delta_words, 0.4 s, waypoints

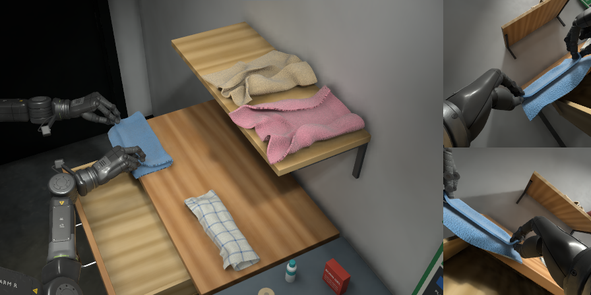R -245 964 983, 62 63 47, 50 -78 38, 0, tips 13 46 122, 24 52 126, 6 64 123, -10 43 56, -22 42 51. L -335 957 1166, 77 63 6, -63 78 -6, 0, tips 15 -38 125, 25 -50 126, 9 -52 127, -10 -43 56, -22 -42 51. Base. Camera 1771, 0 68 73, 100 1 0

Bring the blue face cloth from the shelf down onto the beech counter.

R left 1 down 1 near 2 tipaway 0t504515494i496488495m500495498r500500500l500500500 L left 2 down 2 near 1 tipaway 0t502475490i495513495m497513493r500500500l500500500 B500500500
